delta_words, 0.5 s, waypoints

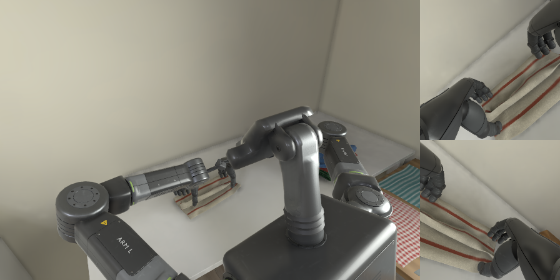R 40 634 743, -1 100 1, -48 -1 87, 56, tips 15 11 125, 21 83 126, 4 80 126, -13 81 122, -28 79 109. L -104 631 651, -1 100 2, 49 2 -87, 53, tips 15 -12 124, 21 -80 125, 4 -80 125, -12 -83 122, -28 -79 109. Base. Camera 675, -2 51 86, 100 5 0

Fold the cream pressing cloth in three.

R left 5 up 1 away 9 close 37t500520500i500480500m500482500r500484500l500485500 L left 4 up 1 away 7 close 35t500481500i500516500m500516500r500518500l500515500 B500500500
